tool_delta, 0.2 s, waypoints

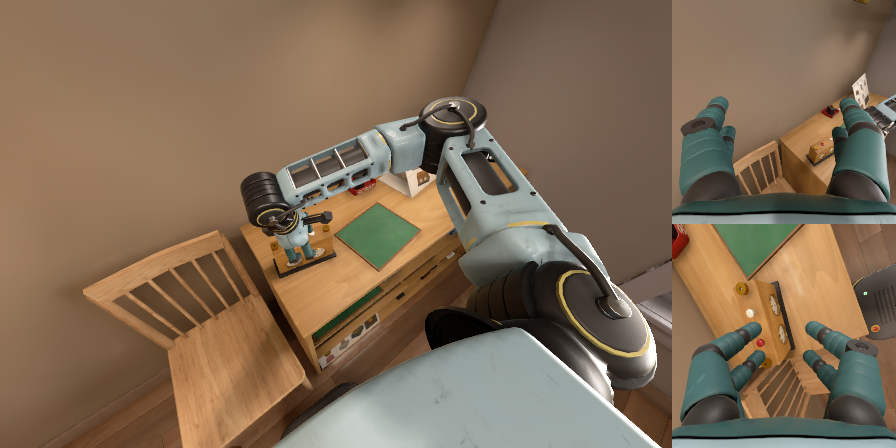R -79 448 336, 15 93 33, 16 30 -94, 45, tips 18 -31 131, 19 30 131, -19 30 131, -19 -30 131. L -375 108 132, 7 14 99, 100 1 -7, 112, tips 19 66 131, 19 -66 131, -19 -66 131, -19 66 131. Base. Head -33 48. Camera 670, 0 75 66, 100 0 0

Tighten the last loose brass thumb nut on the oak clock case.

R518512491505506471501i500500500m500500500r500500500 L500499500500500500500 B500500500 E501499
